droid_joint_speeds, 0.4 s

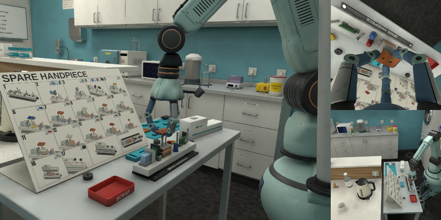R joints -31 8 124 -6 41 -54, 317 196 110, 1 1 -100, 2 100 1, 31, tips 0 -22 146, 21 12 146, -21 12 146. Torso joints 278. Base. Camera -75 800 327, 53 -82 -22, -83 -55 4

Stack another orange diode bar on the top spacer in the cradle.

[0.00, 0.03, 0.01, -0.01, -0.03, 0.00, 0.89, 0.000, 0.000, 0.000, 0.000, 0.000, 0.000, 0.000, 0.000, 0.000, 0.000, 0.000, 0.000, 0.000]
